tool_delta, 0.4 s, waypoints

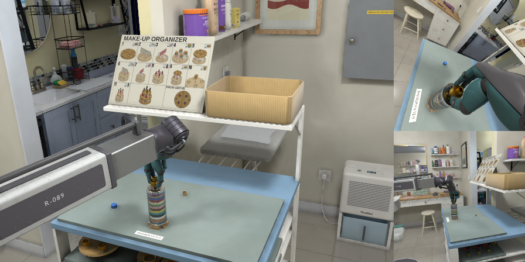R -156 596 1143, 0 100 0, -58 0 81, 26, tips 15 26 122, 24 67 123, 6 67 122, -8 31 79, -18 32 70. Base. Camera 775, -1 35 94, 100 4 0

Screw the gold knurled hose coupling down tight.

R501500501500500514481t503526491i498485496m500487495r500498494l502499494 B500500500
